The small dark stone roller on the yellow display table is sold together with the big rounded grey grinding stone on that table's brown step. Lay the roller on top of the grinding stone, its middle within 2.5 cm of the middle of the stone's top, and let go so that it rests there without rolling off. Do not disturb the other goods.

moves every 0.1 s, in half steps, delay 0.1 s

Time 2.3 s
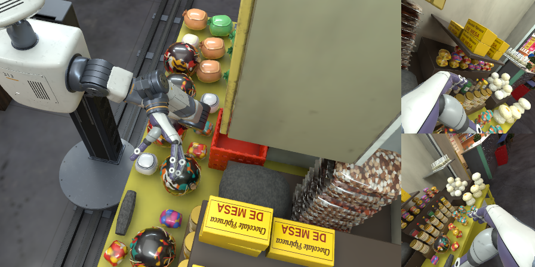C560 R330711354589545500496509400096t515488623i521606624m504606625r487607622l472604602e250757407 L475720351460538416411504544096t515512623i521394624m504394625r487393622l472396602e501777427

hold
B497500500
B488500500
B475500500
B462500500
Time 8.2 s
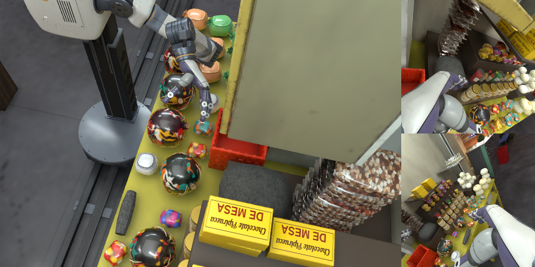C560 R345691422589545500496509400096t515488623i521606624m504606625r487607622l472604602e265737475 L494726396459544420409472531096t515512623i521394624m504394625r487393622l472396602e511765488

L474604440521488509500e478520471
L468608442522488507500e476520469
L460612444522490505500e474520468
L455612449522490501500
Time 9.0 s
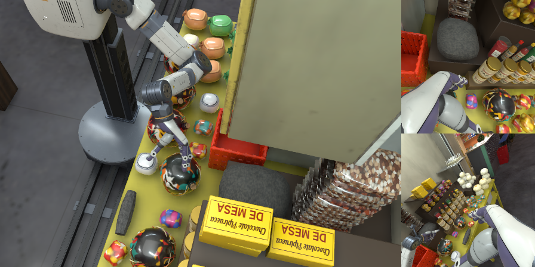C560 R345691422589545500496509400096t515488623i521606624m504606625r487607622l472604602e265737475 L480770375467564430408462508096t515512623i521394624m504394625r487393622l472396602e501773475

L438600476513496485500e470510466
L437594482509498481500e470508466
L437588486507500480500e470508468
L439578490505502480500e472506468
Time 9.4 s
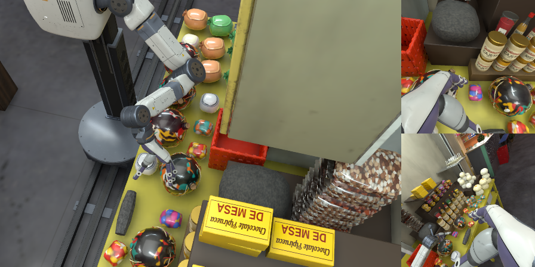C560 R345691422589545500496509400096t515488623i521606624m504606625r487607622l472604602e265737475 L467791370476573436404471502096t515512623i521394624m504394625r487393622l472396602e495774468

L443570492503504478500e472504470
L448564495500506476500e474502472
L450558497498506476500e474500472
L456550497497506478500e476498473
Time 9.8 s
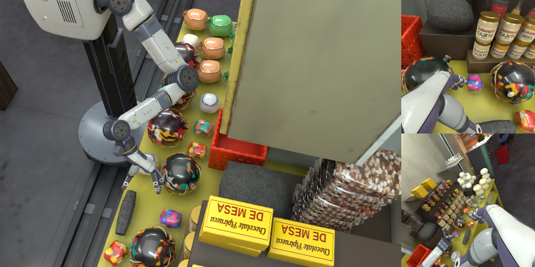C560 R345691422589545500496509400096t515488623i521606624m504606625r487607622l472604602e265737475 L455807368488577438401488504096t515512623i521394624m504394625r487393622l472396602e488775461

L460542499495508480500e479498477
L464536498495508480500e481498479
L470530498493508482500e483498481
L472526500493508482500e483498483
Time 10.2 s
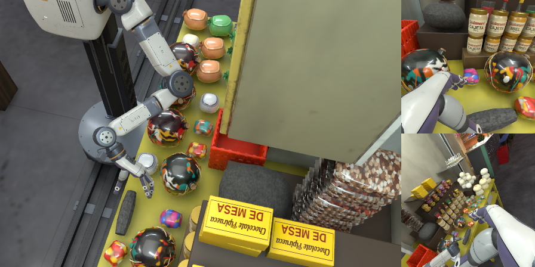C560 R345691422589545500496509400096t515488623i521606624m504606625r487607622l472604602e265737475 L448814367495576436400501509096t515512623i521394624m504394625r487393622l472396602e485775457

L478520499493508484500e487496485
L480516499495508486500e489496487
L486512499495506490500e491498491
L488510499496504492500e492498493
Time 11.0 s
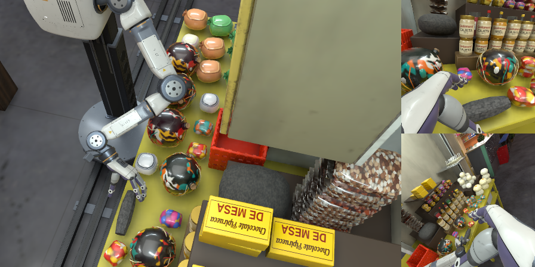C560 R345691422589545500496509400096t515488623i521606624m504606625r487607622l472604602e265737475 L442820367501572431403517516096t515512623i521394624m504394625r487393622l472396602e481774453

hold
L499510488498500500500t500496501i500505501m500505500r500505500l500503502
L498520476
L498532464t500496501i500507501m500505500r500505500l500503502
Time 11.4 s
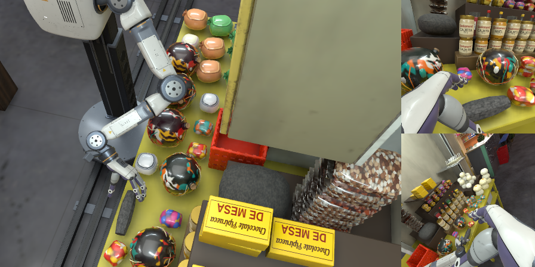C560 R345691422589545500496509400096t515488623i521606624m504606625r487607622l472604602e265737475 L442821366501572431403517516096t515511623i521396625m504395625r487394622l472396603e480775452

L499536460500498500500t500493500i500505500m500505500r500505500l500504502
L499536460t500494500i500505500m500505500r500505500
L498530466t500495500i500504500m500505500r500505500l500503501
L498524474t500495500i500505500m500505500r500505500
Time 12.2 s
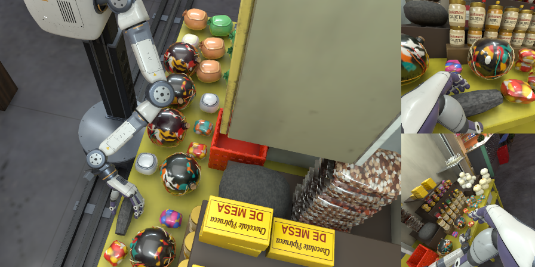C560 R345691422589545500496509400096t515488623i521606624m504606625r487607622l472604602e265737475 L442831355502572430403518515073t515497624i521410625m504408625r488408622l472404607e470777449

Lt500495500i500504500m500505500r500505500l500505500
Lt500495500i500505500m500505500r500505500l500503499
Lt500495500i500505500m500505500r500505500l500503500
Lt500495500i500505500m500505500r500505500l500505500
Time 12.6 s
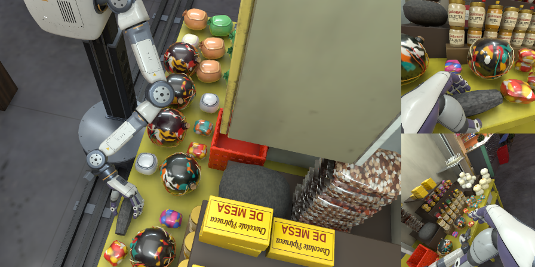C560 R345691422589545500496509400096t515488623i521606624m504606625r487607622l472604602e265737475 L442831355502572430403517515061t515491624i521416625m504415625r488414622l473417609e470777449

Lt500496500i500505500m500505500r500505500l500505500
Lt500496500i500505500m500505500r500505500
Lt500496500i500505500m500505500r500505500l500505500
Lt500496500i500505500m500505500r500505500l500505500
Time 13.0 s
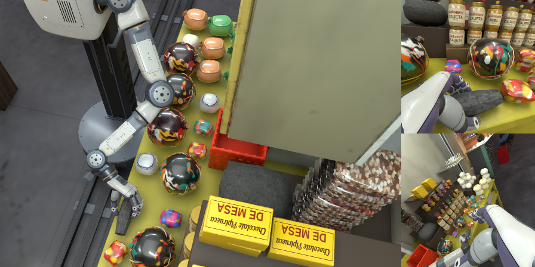C560 R345691422589545500496509400096t515488623i521606624m504606625r487607622l472604602e265737475 L442831355502572430403517515049t515486624i521422626m504421625r488421622l473423609e470777449

Lt500496500i500505500m500505500r500505500l500505500
Lt500501500i500500499m500505500r500505500l500505500
Lt500494499i500504499m500501499r500505500l500501500
Lt501480496i500510498m500503498l500499500
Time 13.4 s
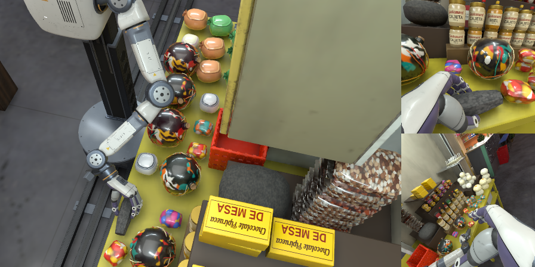C560 R345691422589545500496509400096t515488623i521606624m504606625r487607622l472604602e265737475 L442831355502572430403518515044t515485624i521425626m504426626r488427622l473429609e470777449

Lt503468492i500516497m500506498
Lt503466490i499519496m500509498
Lt503467490i499521495m500511497r500505499l500501500
Li499522495
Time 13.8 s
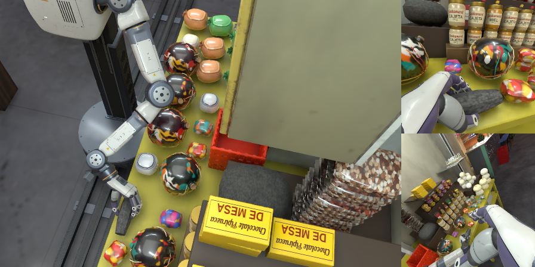C560 R345691422589545500496509400096t515488623i521606624m504606625r487607622l472604602e265737475 L442831355502572430403517515041t515481624i521425625m504425625r488430622l473429609e470778449

hold
Lr500505499
hold
hold
L500482500t501475494i500517497m501508498r501503499
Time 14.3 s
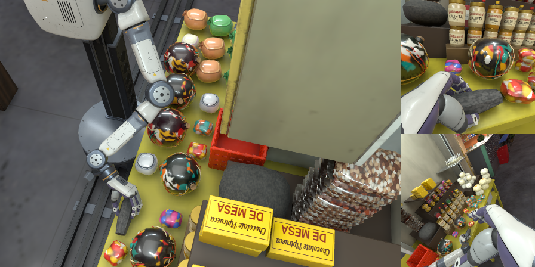C560 R345691422589545500496509400096t515488623i521606624m504606625r487607622l472604602e265737475 L442831355502572430403518515040t516481624i521425625m503426625r487431622l473430609e470778449

L500464500t501477495i500516497e516484495
L500438500t502474494e526476492
L502418504t503470492i499517496r500504499e530472492
L504400506t504466490i499518495m501509497e536470492
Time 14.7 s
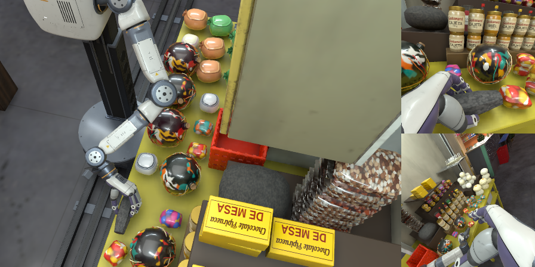C560 R345691422589545500496509400096t515488623i521606624m504606625r487607622l472604602e265737475 L442824354502572431403517516041t514483624i521427626m504427625r488431622l473430609e472775448

L508386503t504465489i499519495e537464490
L512382503e537460490
L518380503r501504499e538456492
L524380504e540454493
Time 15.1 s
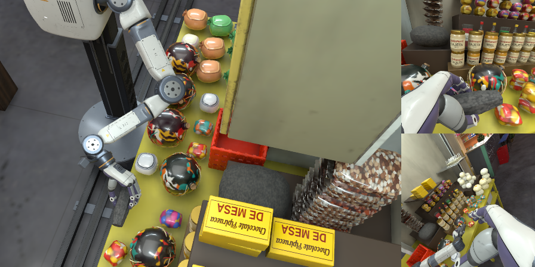C560 R345691422589545500496509400096t515488623i521606624m504606625r487607622l472604602e265737475 L444803355502572430403517515041t514482624i521427626m504426625r487431622l473430609e479769447

L530382506e540454495
L541386509e542454501
L551390509e547452507
L561396510e553452515
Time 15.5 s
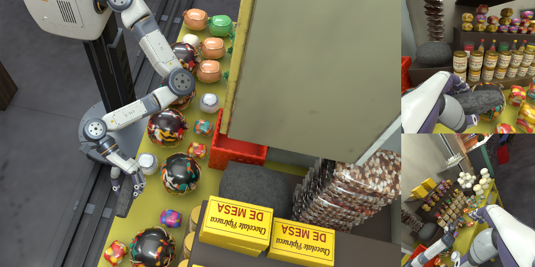C560 R345691422589545500496509400096t515488623i521606624m504606625r487607622l472604602e265737475 L451781356502572431403517516041t514482624i521426626m504426625r488431622l473430609e487760446

L571404514e555450521
L583414515t505465489m500510497e562450532
L591426516e565452544
L599438520e568448554
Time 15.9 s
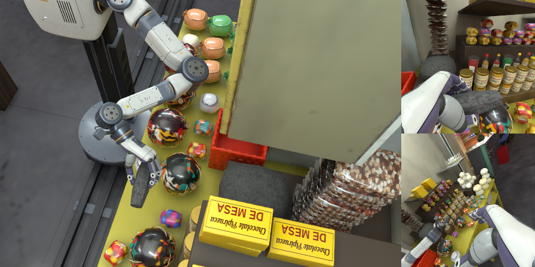C560 R345691422589545500496509400096t515488623i521606624m504606625r487607622l472604602e265737475 L466763358502572430403517516041t514482624i521426626m504427625r488431622l473430609e498750450

L606448521
L612460521
L612470521
L614478521
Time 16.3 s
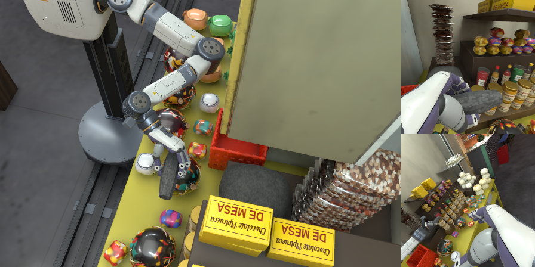C560 R345691422589545500496509400096t515488623i521606624m504606625r487607622l472604602e265737475 L487754362502572430403517516041t515482624i521426626m504427625r488431622l473430609e511740462

L616484521
L616488523
L614492523
L604494522
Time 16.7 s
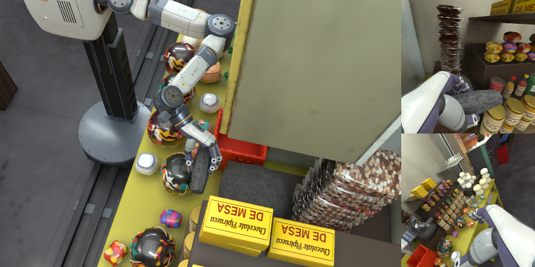C560 R345691422589545500496509400096t515488623i521606624m504606625r487607622l472604602e265737475 L510752366502572430403517516041t515482624i521426626m504427625r488431622l473430609e520728476

L595498518
L581498517
L571500516
L555500513
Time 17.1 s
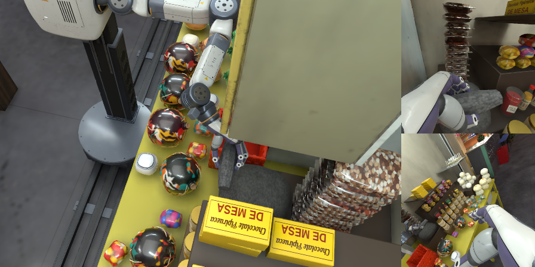C560 R345691422589545500496509400096t515488623i521606624m504606625r487607622l472604602e265737475 L528753369501572430403517516041t515482624i521426626m504427625r488431622l473430609e523717486

L543498509
L522496507
hold
hold
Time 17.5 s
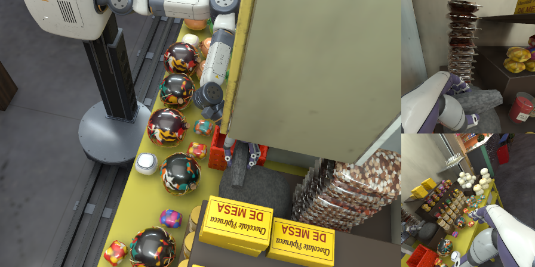C560 R346691422589545500496509400096t515488623i521606624m504606625r487607622l472604602e265737475 L536754370502572430403517516041t515482624i521426626m504427625r488431622l473430609e523713489

hold
hold
hold
L496494504
hold
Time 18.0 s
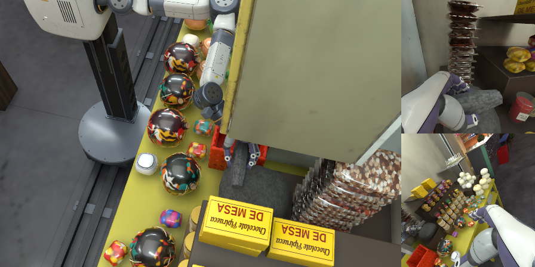C560 R345691422589545500496509400096t515488623i521606624m504606625r487607622l472604602e265737475 L536754370502572430403517515041t515482624i521426626m504427625r488431622l473430609e523713489

hold
hold
L513496491
L531502478
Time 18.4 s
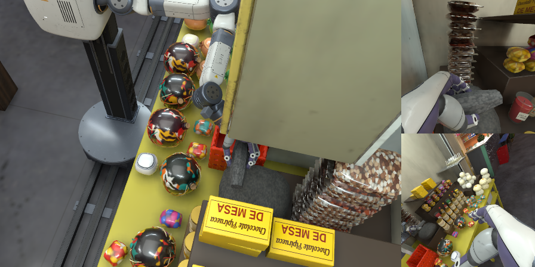C560 R345691422589545500496509400096t515488623i521606624m504606625r487607622l472604602e265737475 L535753370502572430403517516041t515482624i521426625m504427625r488431622l473430609e523713489

L548510465
L558522460502498500500
L556532460
L544540467
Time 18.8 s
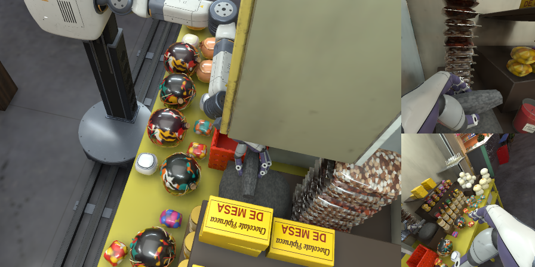C560 R345691422589545500496509400096t515488623i521606624m504606625r487607622l472604602e265737475 L546757363502572431403517515041t515482624i521426626m504427625r488431622l473430609e523720484

L529544478
L515540491
L506530500
L502518502
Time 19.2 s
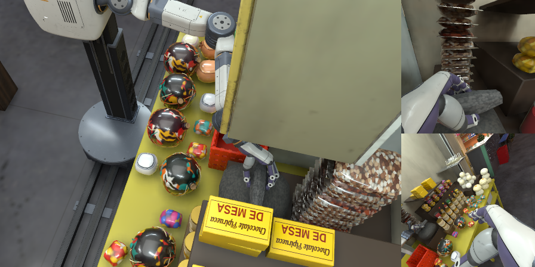C560 R345691422589545500496509400096t515488623i521606624m504606625r487607622l472604602e265737475 L551766358502572431403517515041t515482624i521426626m504427625r488431622l473430609e521727478

L498506502
L498500502
hold
hold
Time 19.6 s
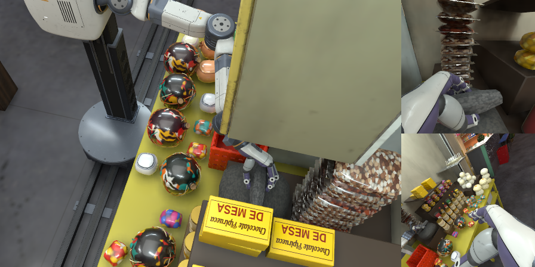C560 R345691422589545500496509400096t515488623i521606624m504606625r487607622l472604602e265737475 L552769358502572431403517515041t515482624i521426626m504427625r488431622l473430609e520729478

L498498502t502482496i500510498m501505498r500502499
Lt499500500i500501500m500501500r500501500
Lt500502500i500498500m500498500r500498500l500498500
Lt500503500i500496500m500496500r500495500l500495500
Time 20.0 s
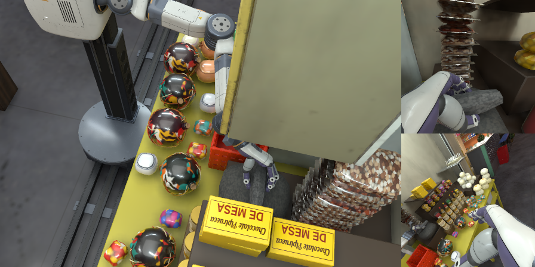C560 R345691422589545500496509400096t515488623i521606624m504606625r487607622l472604602e265737475 L552769358502572431403517515043t515484624i521426626m504426625r488431622l473430609e520729478

Lt501509500i500490500m500489500r500486500l500485500
Lt501515499i500486499m500483499r500485500l501484500
Lt500510500i500490500m500489500r500486500
Lt500503500m500496500
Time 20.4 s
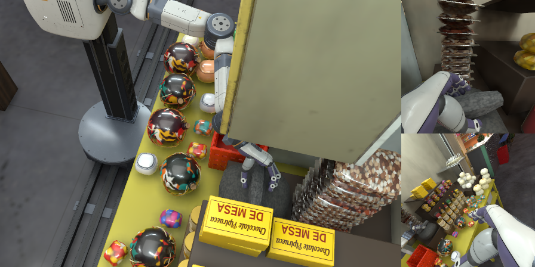C560 R345691422589545500496509400096t515488623i521606624m504606625r487607622l472604602e265737475 L551768358502572431403518515068t515496624i521413625m504412625r488416622l473413609e520729478

Ll500499500
Lt500498500l499498500
L498494504i500501500l499498499
L499486512
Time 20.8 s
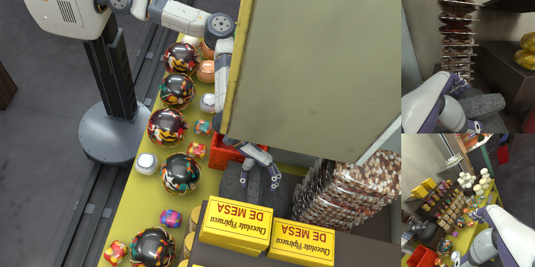C560 R345691422589545500496509400096t515488623i521606624m504606625r487607622l472604602e265737475 L551768358502572431403517515070t515496624i521411626m504411625r487411622l473410609e520729478

L499472522
L498460532
L491444543
L481434551
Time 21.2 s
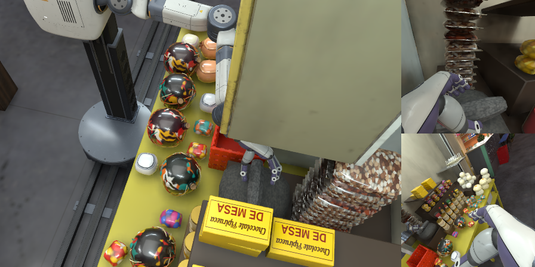C560 R345691422589545500496509400096t515488623i521606624m504606625r487607622l472604602e265737475 L551762363503572431403518515069t515495624i521412626m504411625r487411622l473413610e522723482

L463430552e509438552
L443434548e505452548
L426446535e502468534
L417462521e499480512
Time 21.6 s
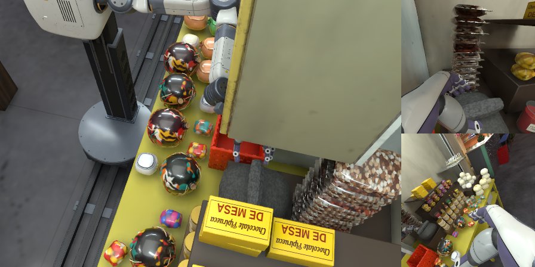C560 R345691422589545500496509400096t515488623i521606624m504606625r487607622l472604602e265737476 L542749373503572431403518514069t515495624i521412626m504411625r487411622l473413610e524711491

L418474509e500498500
L424484503
L434490498
L446494497
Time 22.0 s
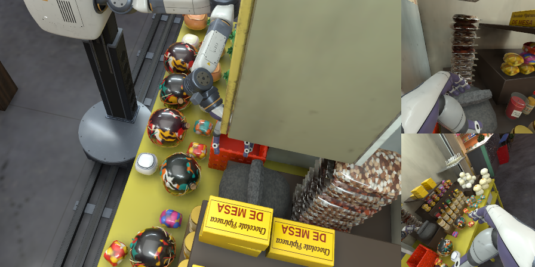C560 R345691422589545500496509400096t515488623i521606624m504606625r487607622l472604602e265737475 L527744375503572431403518515069t515495624i521412626m504411625r487411622l473413610e524710492

L462496498
hold
hold
hold
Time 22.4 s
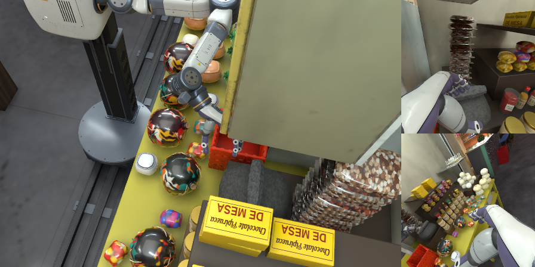C560 R345691422589545500496509400096t515488623i521606624m504606625r487607622l472604602e265737475 L520743375503572431403518515069t515495624i521412626m504411625r487411622l473413610e524712490

L500500500
hold
hold
hold
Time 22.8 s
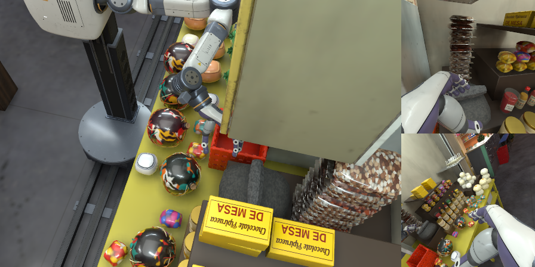C560 R345691422589545500496509400096t515488623i521606624m504606625r487607622l472604602e265737475 L521743375502572431403517515069t515495624i521412626m504411625r487411622l473413610e524712490

hold
hold
hold
hold
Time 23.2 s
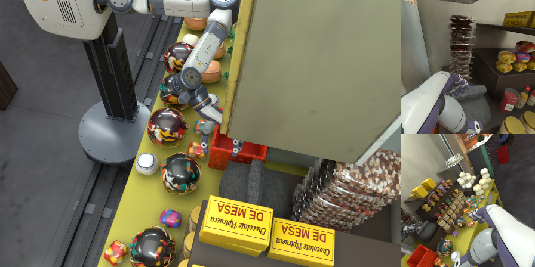C560 R345691422589545500496509400096t515488623i521606624m504606625r487607622l472604602e265737475 L520743375502572431403517515069t515495624i521412626m504411625r487411622l473413610e524712490

done
